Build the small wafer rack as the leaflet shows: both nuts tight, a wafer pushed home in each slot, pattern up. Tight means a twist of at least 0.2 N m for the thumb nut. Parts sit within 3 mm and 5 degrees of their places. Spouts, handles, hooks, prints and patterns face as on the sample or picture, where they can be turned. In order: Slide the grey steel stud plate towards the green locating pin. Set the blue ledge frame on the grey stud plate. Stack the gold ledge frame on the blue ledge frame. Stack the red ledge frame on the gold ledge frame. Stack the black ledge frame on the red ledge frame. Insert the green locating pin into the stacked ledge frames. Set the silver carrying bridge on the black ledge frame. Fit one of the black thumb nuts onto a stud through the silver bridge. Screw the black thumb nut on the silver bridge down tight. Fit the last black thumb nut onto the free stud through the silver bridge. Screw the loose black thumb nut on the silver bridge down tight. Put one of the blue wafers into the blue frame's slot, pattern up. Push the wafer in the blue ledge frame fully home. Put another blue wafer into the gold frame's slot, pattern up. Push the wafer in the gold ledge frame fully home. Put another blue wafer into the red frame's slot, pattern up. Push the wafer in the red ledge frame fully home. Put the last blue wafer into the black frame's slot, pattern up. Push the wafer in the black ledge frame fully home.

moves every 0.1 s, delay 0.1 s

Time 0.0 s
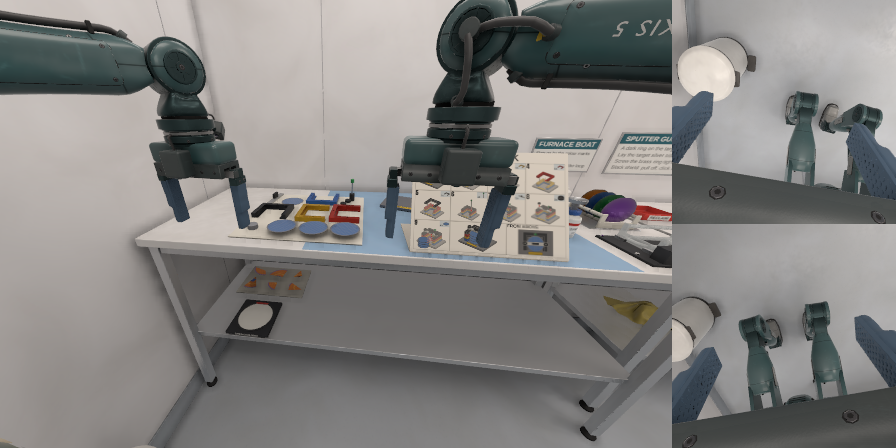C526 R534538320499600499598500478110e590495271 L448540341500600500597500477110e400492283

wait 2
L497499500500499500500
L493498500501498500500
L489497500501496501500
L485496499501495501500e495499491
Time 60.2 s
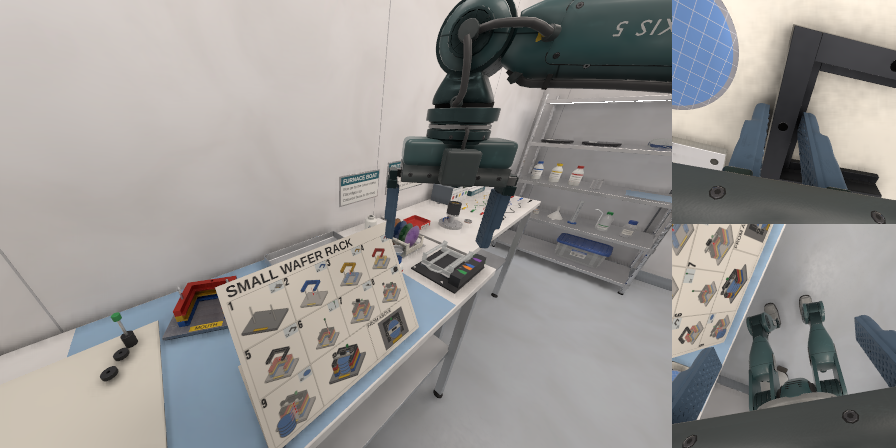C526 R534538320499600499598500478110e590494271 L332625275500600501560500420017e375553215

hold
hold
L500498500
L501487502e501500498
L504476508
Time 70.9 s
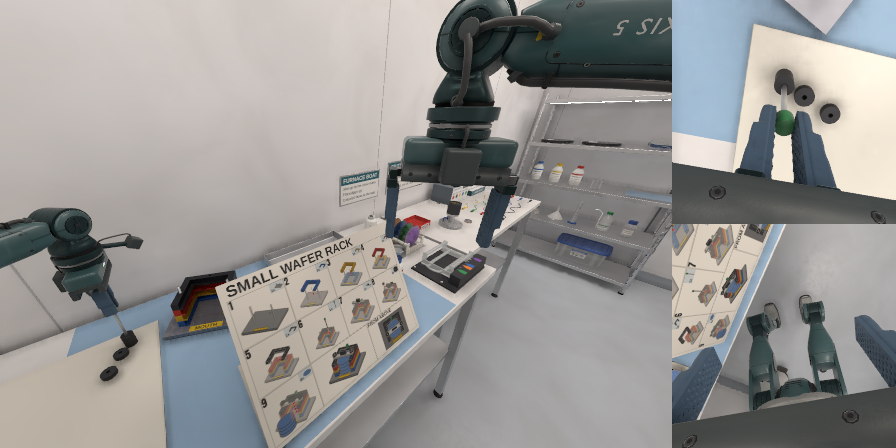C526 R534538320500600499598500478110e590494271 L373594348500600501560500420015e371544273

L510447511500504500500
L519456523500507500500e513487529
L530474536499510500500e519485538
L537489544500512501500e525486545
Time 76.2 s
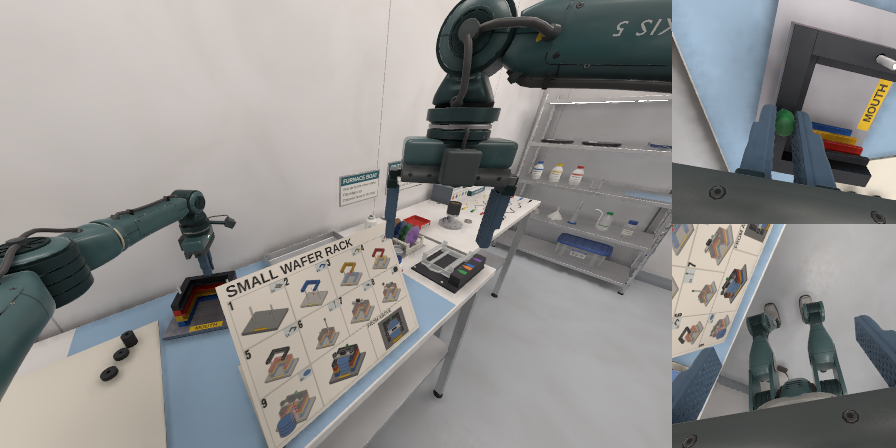C526 R534538320499600499598500478110e590494271 L407603388500600500524500403015e403546313

L500506500
L500506500
hold
hold
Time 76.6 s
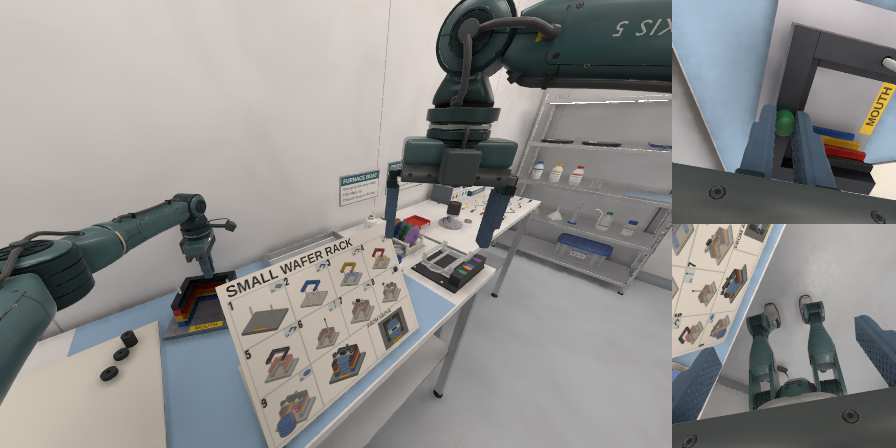C526 R534538320499600499598500478110e590494271 L407605388500600500523500403015e402547313

L500500500500500500517
hold
hold
hold
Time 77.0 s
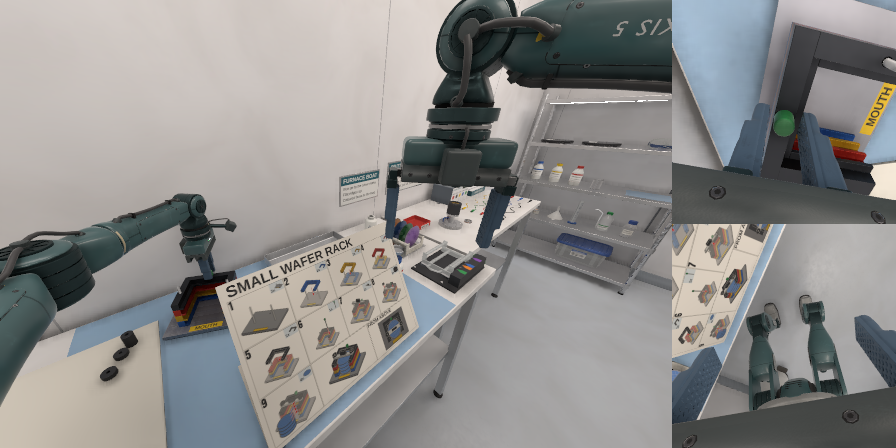C526 R534538320499600499598500478110e590494271 L407605388500600500523500403032e402547313

L500498500
L500486500
L497473497500499500500
L483475483500491500500
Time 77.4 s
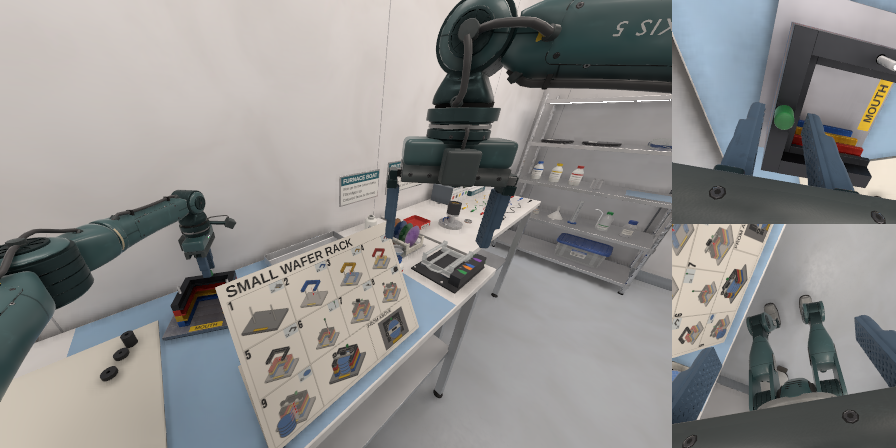C526 R534538320499600499598500478110e590494270 L407600387500600500524500403032e401544312

L467486467500482500500
L457498457500477500500
L455504454500476500500e459500454
L455507454500475500500e466500453
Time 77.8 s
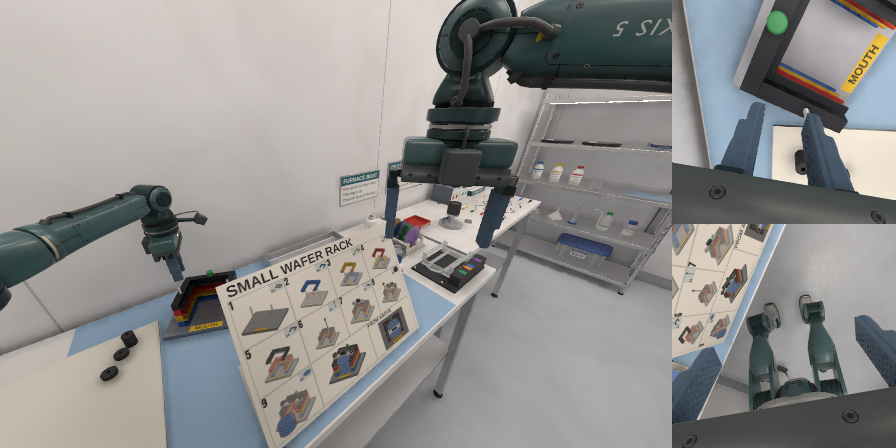C526 R534538320499600499598500478110e590494271 L390597371500600501553501415032e384544296

L455508454500475499500
L455508454499475499500
L455508454499475500500
L455508454500475500500
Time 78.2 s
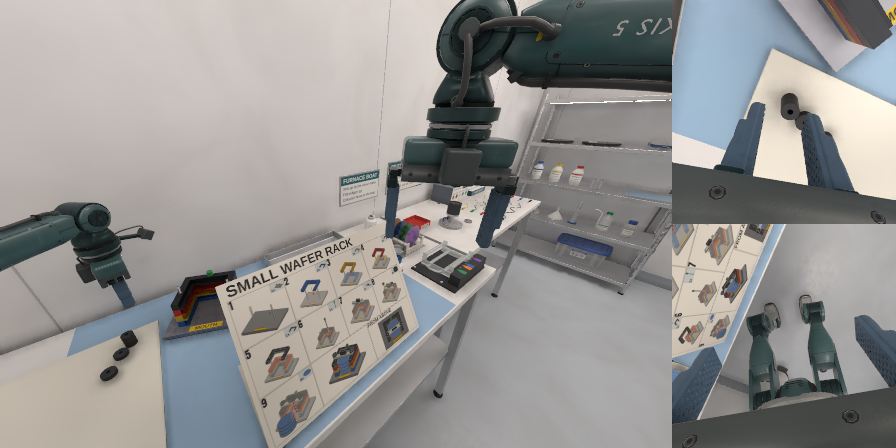C526 R534538320499600499598500478110e590494271 L373600353500600501578500437032e374544280

L455507454500476500500
L455507454499476500500
L456508455499475500500
Re500500500 L455508454500475500500e496503466
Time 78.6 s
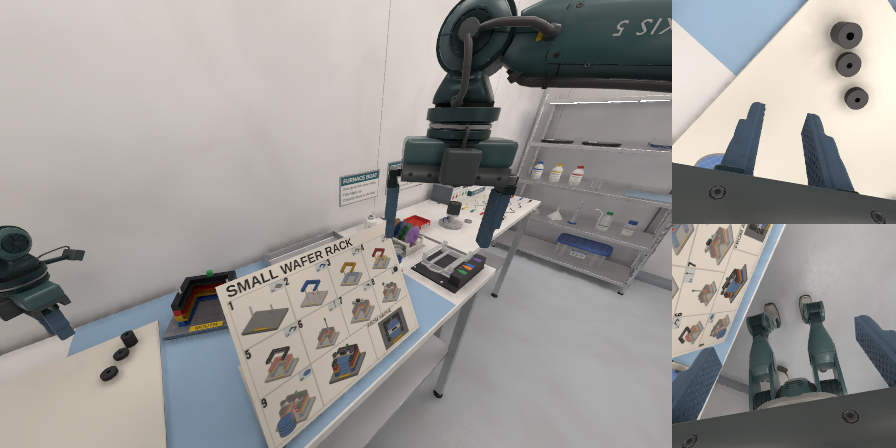C526 R534538320499600499598500478110e590494271 L353603334500600501595500470032e368545262

L455507454500476500500
L455508454500476500500
L455508455500475500500
L455507455500475500500
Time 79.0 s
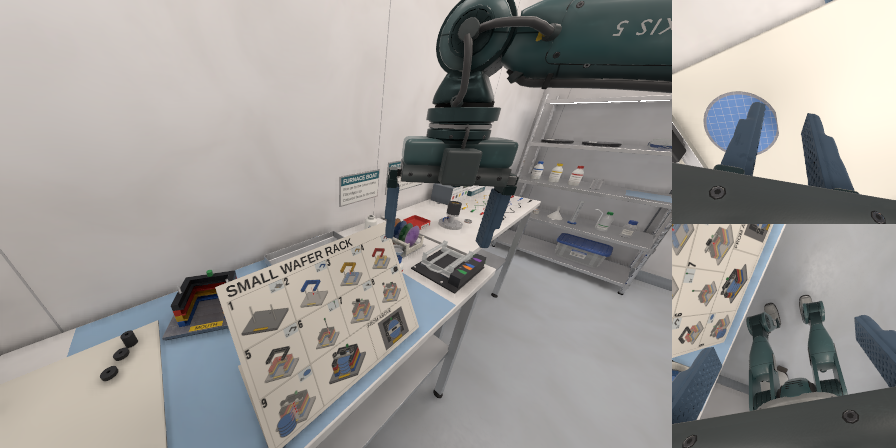C526 R534538320499600499598500478110e590494271 L330607311500600501599500512032e367545246

L455507454500475500500
L456507455499476501500e501504494
L460508459499478501500
L471512471500484500500
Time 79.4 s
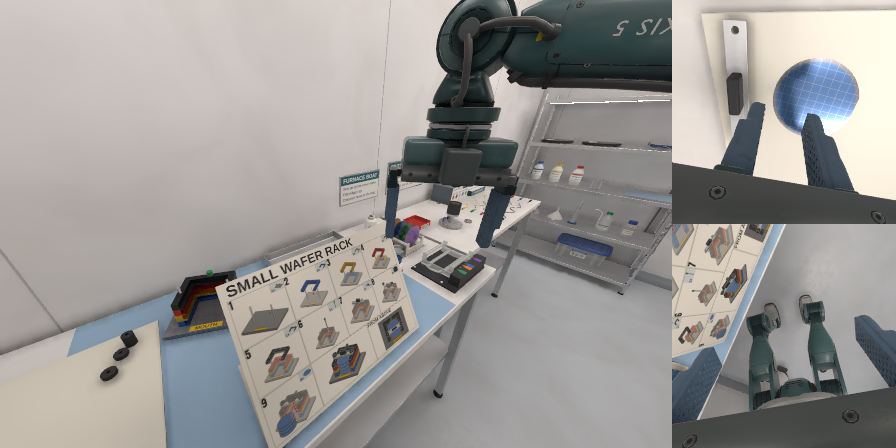C526 R534538320499600499598500478110e590494271 L313609294500600500591500543032e367546243

L482515483500491500500
L492511494500496501500
hold
hold
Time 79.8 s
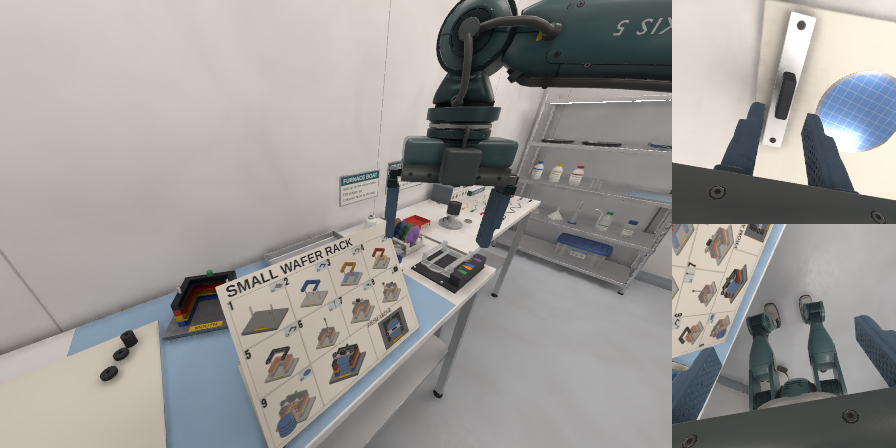C526 R534538320499600499598500478110e590494270 L306614288499600501584500554032e367547244

hold
L500511499
L499521499
L499522500
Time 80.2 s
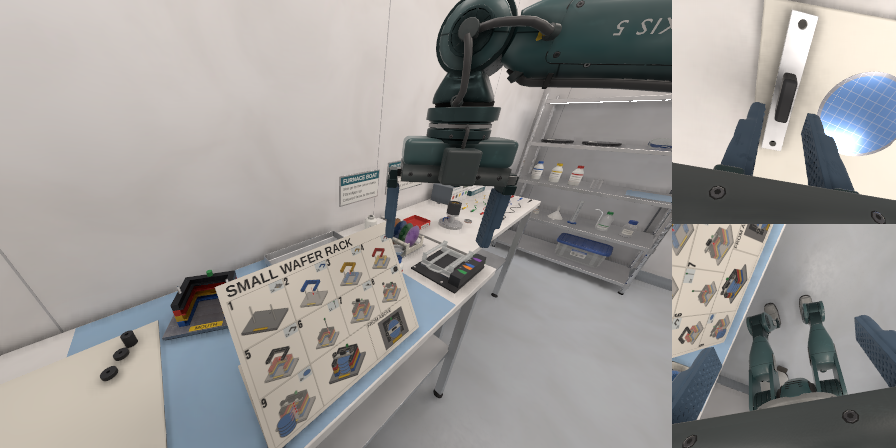C526 R534538320499600499598500478110e590494271 L306619287499600500584500554032e367548245

L500518501
L500510500
hold
hold
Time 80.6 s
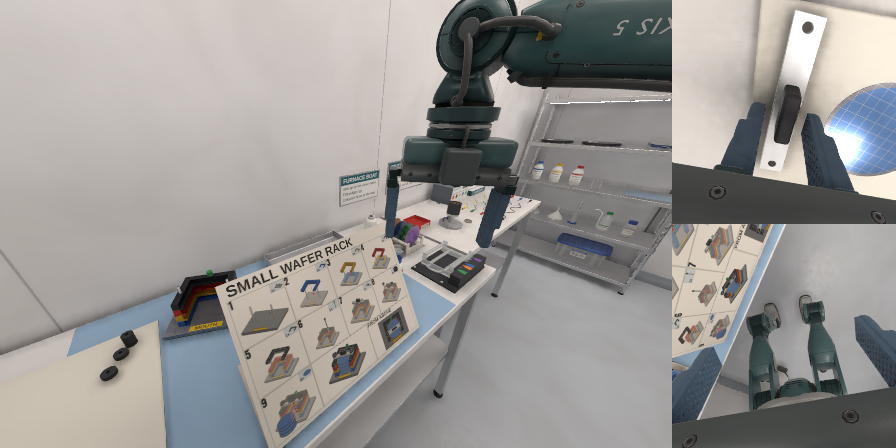C526 R534538320499600499598500478110e590494271 L306624287499600500584500554032e367550247

hold
L500500500500500500468
hold
hold
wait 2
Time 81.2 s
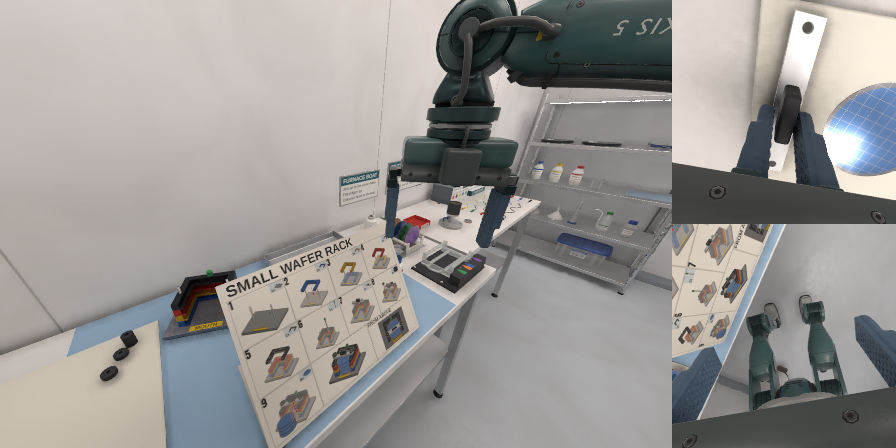C526 R534538320499600499598500478110e590494271 L306624287499600500584500554012e367550247

hold
L501494501
L504482503500498499500
L515477511500491499500
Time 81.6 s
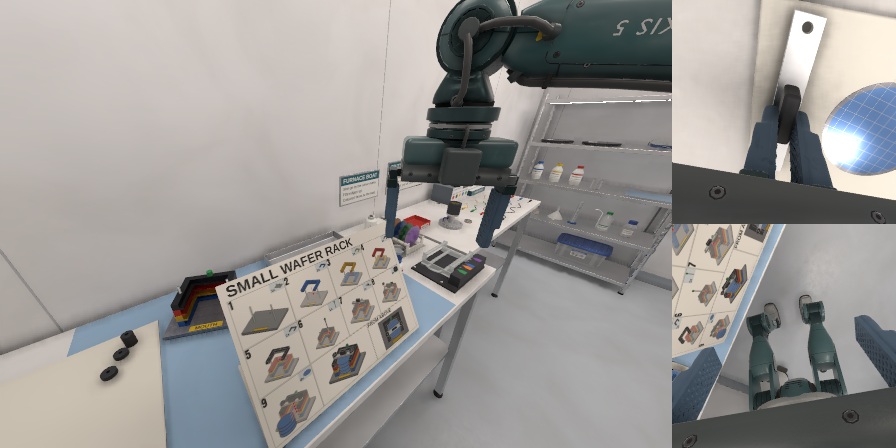C526 R534538320500600499598500478110e590494271 L306623288499600501584500554011e367549246

L531482525500481500500
L542487535499475500500
L547488538499472500500
L547489539500471500500
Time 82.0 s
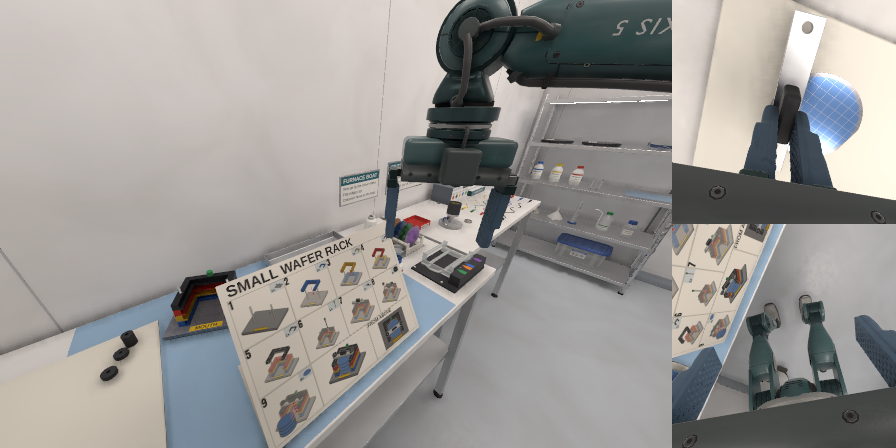C526 R534538320500600499598500478110e590494271 L321614299499600500565501576011e367545242

L547489539501471500500e500501508
L548489539501472499500
L547488539500474499500
L547489538500476499500
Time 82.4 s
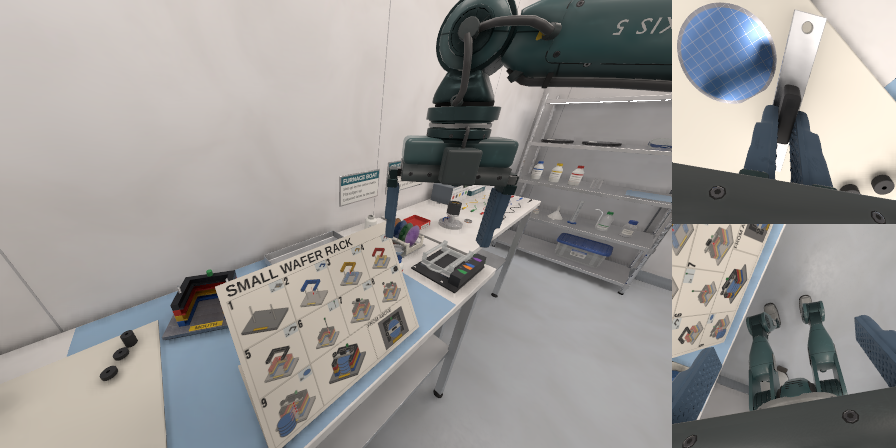C526 R534538320500600499598500478110e590494271 L339610314499600501533500594011e367545244

L547489539500479500500
L547489539500482500500
L547488539500484500500
L547488539500486500500
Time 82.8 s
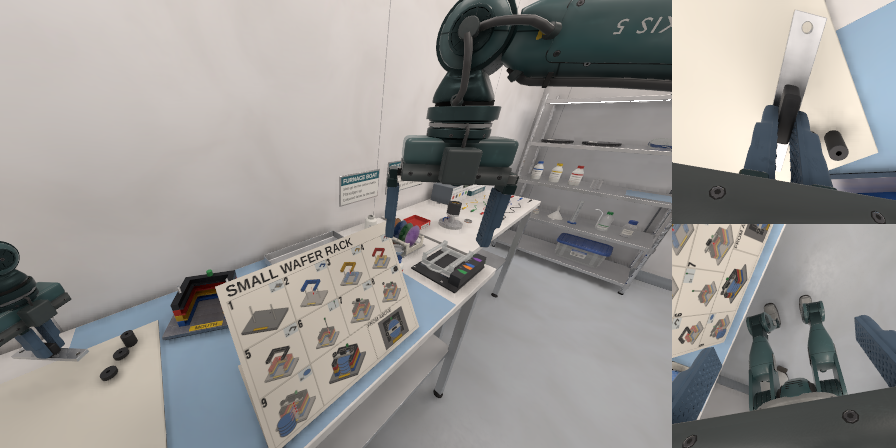C526 R534538320500600499598500478110e590494271 L360605330500600500502500600011e367544256

L547489539500489500500
L547489539501492500500
L547488539501494499500
Re500499500 L546488539500495499500e518495543
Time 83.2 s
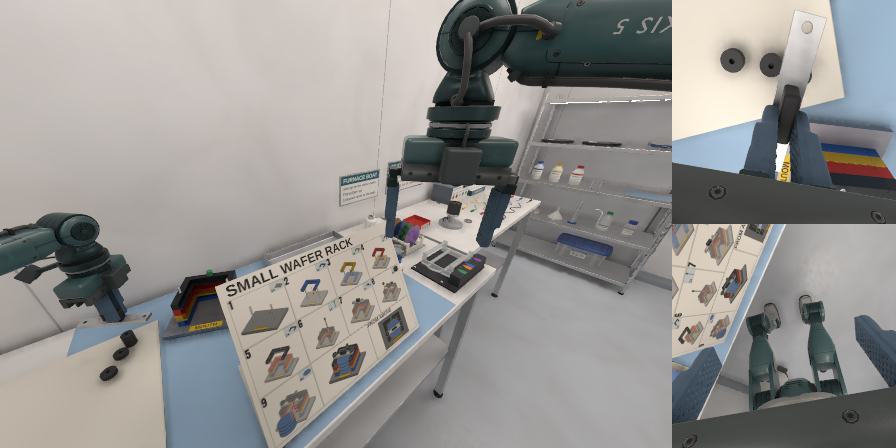C526 R534538320500600499598500478110e590494270 L383599349500600500484500599011e373545277

L547488539500496500500
L547488538501497501500
L545490537501497500500
L537494531
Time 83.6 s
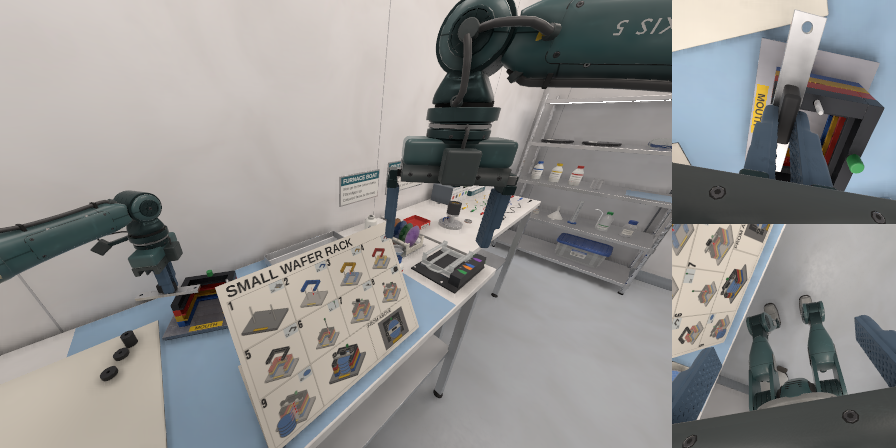C526 R534538320500600499598500478110e590494270 L404595366500600500479500598011e384543296

L524503519500499500500
L511507509500499500500
L503504503
hold
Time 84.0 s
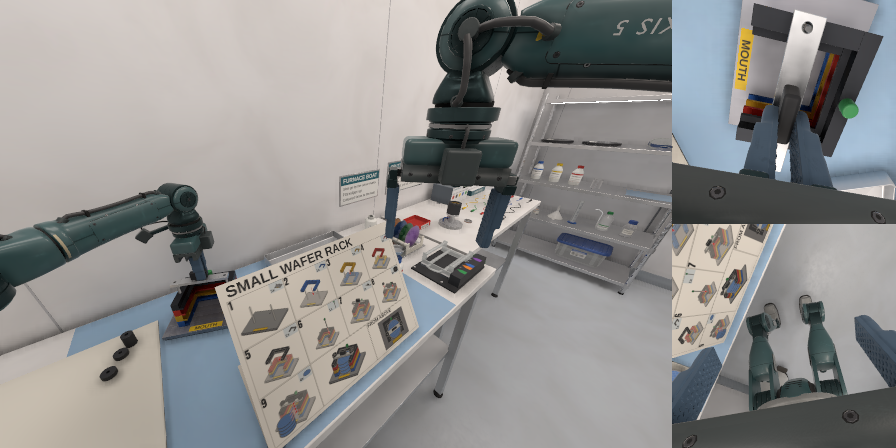C526 R534538320500600499598500478110e590494270 L413595373500600500477500597011e389543302

hold
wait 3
L500500499
hold
hold
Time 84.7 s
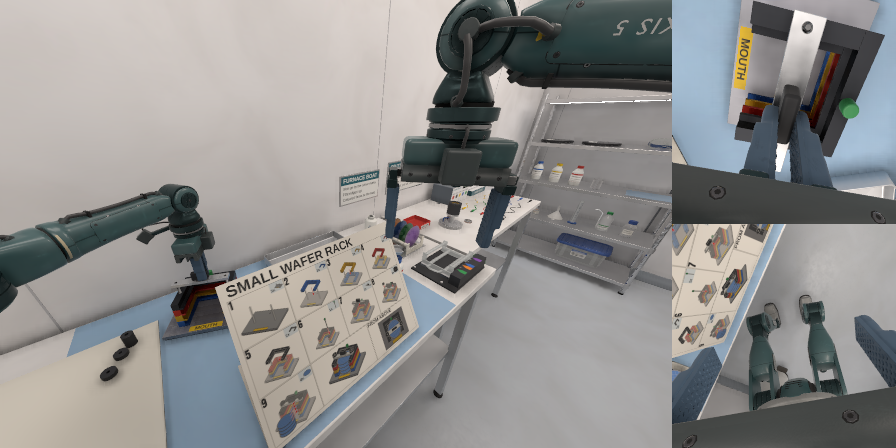C526 R534538320499600499598500478110e590494270 L413595373501600500477500597011e389543302

hold
L500501500
L500503501
L500504502
L500504502
L500504501
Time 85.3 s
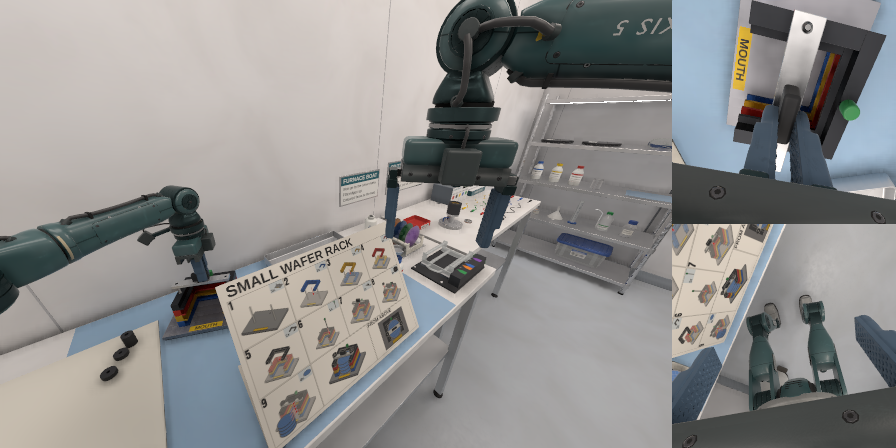C526 R534538320499600499598500478110e590494270 L413597373501600500477500597011e389544302

L500505500
L500505500
L500505500500499500500
L500505500
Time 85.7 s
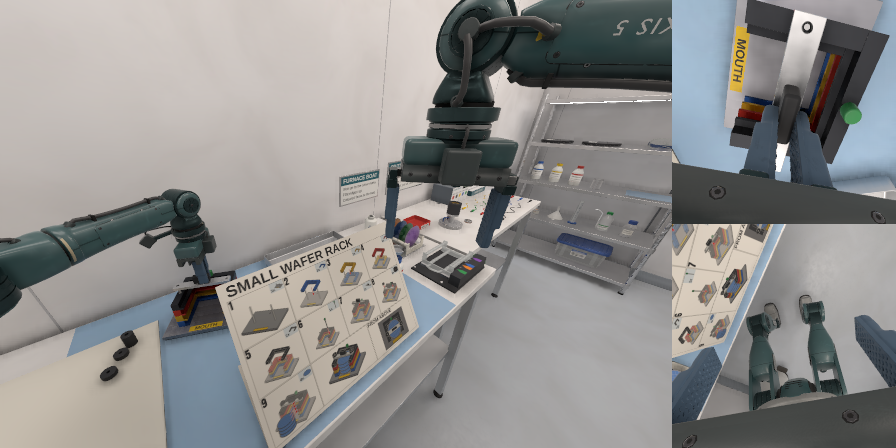C526 R534538320499600499598500478110e590494270 L413599374501600500477500597011e389544302

L500505500
L500505500
L500504500
L500504500
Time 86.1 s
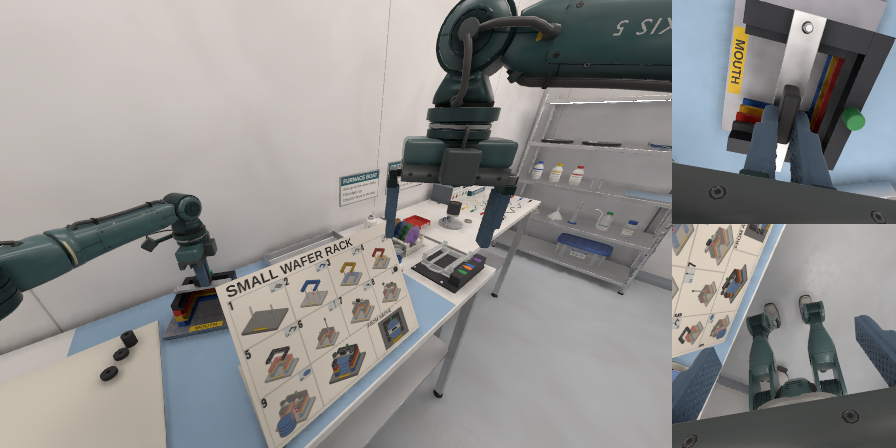C526 R534538320499600499598500478110e590494270 L413601374501600500476500597011e389545302

L500505500
L500504500
hold
hold
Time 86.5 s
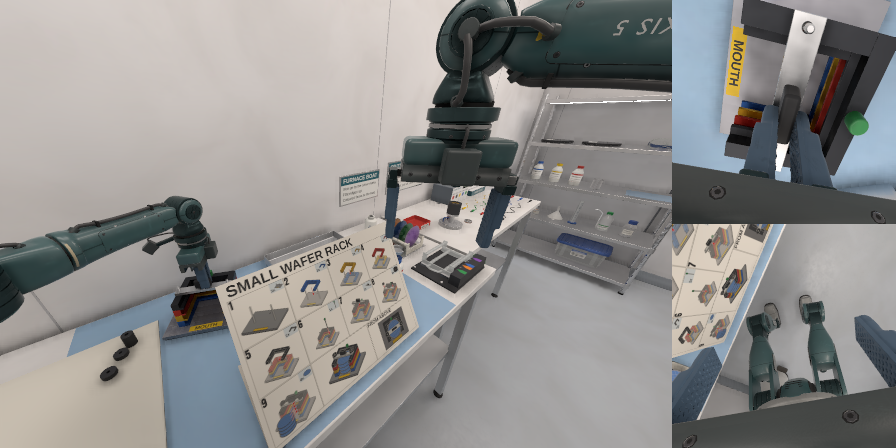C526 R534538320499600499598500478110e590494271 L413603374500600500476500597011e389546302

L500502500500500500533
hold
hold
hold
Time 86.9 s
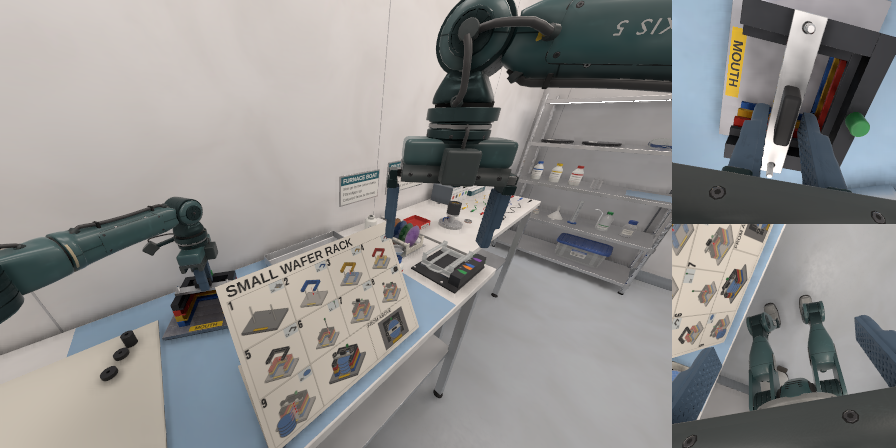C526 R534538320499600499598500478110e590494270 L413603374500600500476500597034e389546302

hold
hold
L500493500
Re500500500 L500481500e500490500
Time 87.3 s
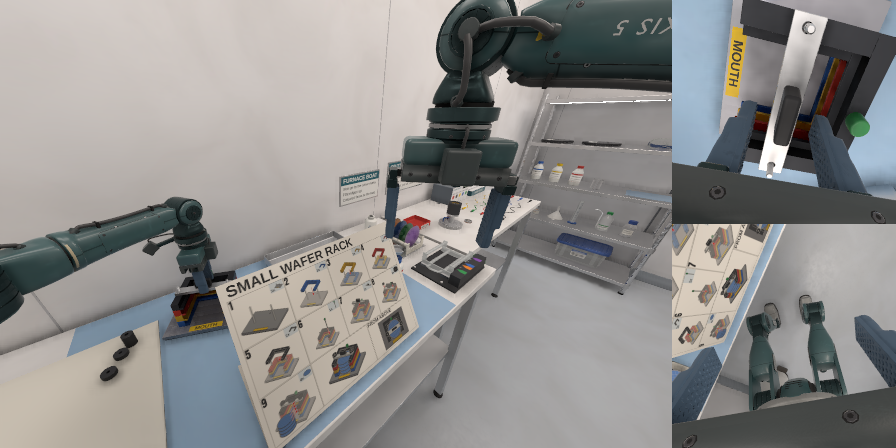C526 R534538320499600499598500478110e590494270 L413602374500600500476500597044e389546302

L496470496500498500500
L488465489500493500500
L478479480500486500500
L469505472500480500500
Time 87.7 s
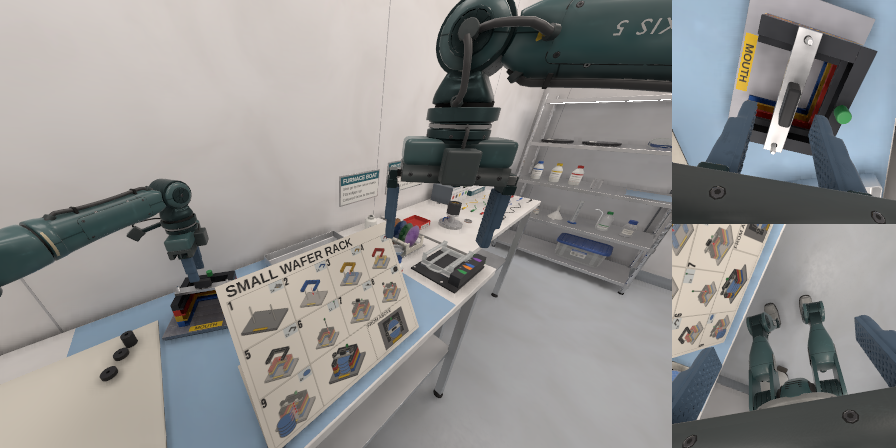C526 R534538320499600499598500478110e590494271 L408590369501600501466499594044e385541297

L463524467500477500500
L461530465499476500500
L462529465499476500500
L462529465500476500500
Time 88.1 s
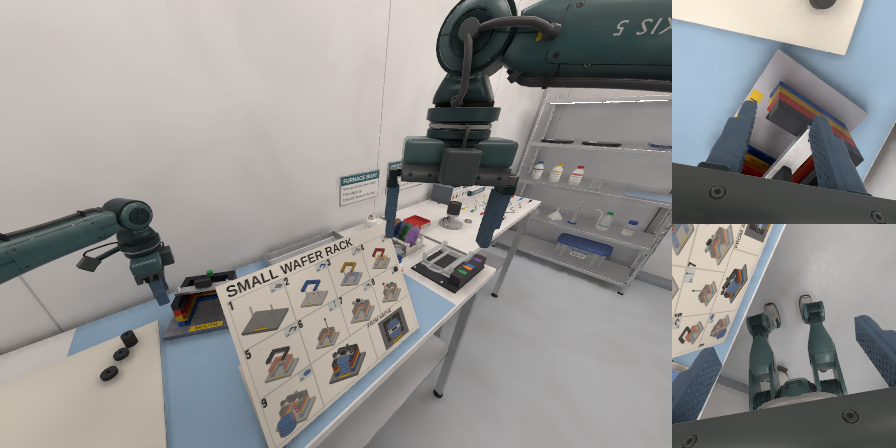C526 R534538320499600499598500478110e590494270 L393600356500600500438500579044e377544285

L463529466500477500500
L464528468500478500500
L472526474500482500500
L483523484500489500500
